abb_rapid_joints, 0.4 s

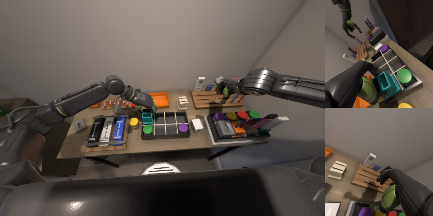R joints 114 76 -123 130 52 -68 78, 427 -319 201, 0 0 -100, 97 -25 0, 57, tips 15 11 125, 24 83 126, 6 83 126, -10 40 66, -22 39 59. L joints 61 41 -71 107 88 -63 -32, 403 58 126, -1 0 -100, 1 100 0, 45, tips 15 -16 124, 24 -75 125, 6 -75 125, -10 -43 56, -22 -42 51. Torso joints 464. Base. Head -3 56. Camera 94 -6 621, 56 -3 -83, -6 -100 0
T_ROB_R: MoveAbsJ [114.5,76.0,-122.8,130.3,51.5,-68.1,78.2], vmax, fine, tool0;
T_ROB_R: g_MoveTo 57.1;
T_ROB_R: Set_thumb [15.2,10.7,124.6];
T_ROB_R: Set_index [23.8,82.8,125.5];
T_ROB_R: Set_middle [6.2,82.8,125.6];
T_ROB_R: Set_ring [-10.0,40.2,65.8];
T_ROB_R: Set_little [-21.7,38.8,59.2];
T_ROB_L: MoveAbsJ [60.6,40.9,-71.4,107.2,88.0,-62.5,-32.4], vmax, fine, tool0;
T_ROB_L: g_MoveTo 44.5;
T_ROB_L: Set_thumb [15.3,-15.9,124.4];
T_ROB_L: Set_index [24.3,-75.4,125.4];
T_ROB_L: Set_middle [6.0,-75.4,125.4];
T_ROB_L: Set_ring [-9.9,-43.2,55.5];
T_ROB_L: Set_little [-21.9,-41.8,50.7];
Set_torso [464.3];
Set_base [0.0,0.0,0.0];
Set_head [-3.4,55.7];

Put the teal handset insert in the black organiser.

T_ROB_R: g_MoveTo 57.0;
T_ROB_R: Set_thumb [15.4,10.8,124.6];
T_ROB_R: Set_index [23.8,83.4,125.5];
T_ROB_R: Set_ring [-10.1,40.1,65.6];
T_ROB_R: Set_little [-20.9,39.5,59.4];
T_ROB_L: MoveAbsJ [59.7,40.8,-71.8,106.9,87.3,-61.8,-32.9], vmax, fine, tool0;
T_ROB_L: g_MoveTo 29.5;
T_ROB_L: Set_thumb [16.3,-38.9,119.4];
T_ROB_L: Set_index [23.5,-64.5,123.4];
T_ROB_L: Set_middle [6.0,-63.9,122.4];
T_ROB_L: Set_ring [-10.0,-43.5,55.4];
T_ROB_L: Set_little [-21.5,-41.8,50.7];
